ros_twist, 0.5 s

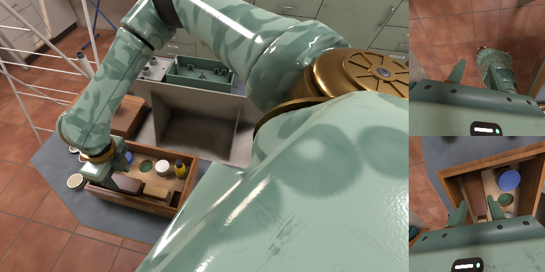R 416 -120 73, -2 5 -100, 31 -95 -6, 46. L 317 296 114, -2 0 -100, 1 -100 -1, 51. Base. Head -57 54. Camera 101 -61 576, 31 -49 -81, -84 -54 0

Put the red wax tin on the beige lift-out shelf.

right_twist: {linear: {x: 0.004, y: -0.011, z: 0.193}, angular: {x: 0.00, y: 0.00, z: 0.00}}
right_gripper: {position: 0.046}
left_twist: {linear: {x: 0.000, y: 0.000, z: 0.000}, angular: {x: 0.00, y: 0.00, z: 0.00}}
left_gripper: {position: 0.051}
cmd_vel: {linear: {x: 0.000, y: 0.000}, angular: {z: 0.000}}
head: {pan: 0.00, tilt: 0.00}
